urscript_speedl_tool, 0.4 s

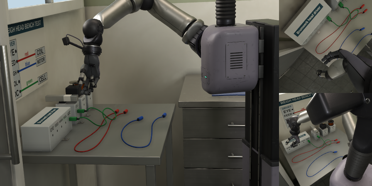R -200 326 1483, -26 60 -76, 19 80 56, 28, tips 13 19 104, 20 59 105, 6 60 105, -8 34 55. Base. Camera 1418, -1 23 97, 100 5 0

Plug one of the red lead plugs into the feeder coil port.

speedl(in_tool([0.025, 0.130, -0.083, -0.34, 0.43, 0.34]), a=5)
rq_move(167)
set_thumb([0.000, 0.000, 0.000])
set_index([0.000, 0.000, 0.000])
set_middle([0.000, 0.000, 0.000])
set_ring([0.000, 0.000, 0.000])
set_base([0.000, 0.000, 0.000])
